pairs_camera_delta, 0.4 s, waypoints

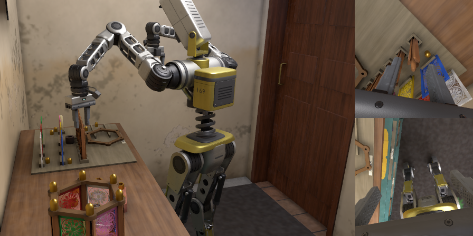R -126 -245 1776, -3 95 30, 72 -19 67, 110. L -387 23 1404, -2 95 30, -64 22 -73, 40. Base. Camera 633, 3 -95 -30

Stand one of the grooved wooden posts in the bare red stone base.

R: position x=+0 y=+0 z=+0 | L: position x=-1 y=+42 z=+14 rotation rx=-0.1 ry=+0.0 rz=+0.1 | base forward=+0 left=+0 turn_left=+0.0
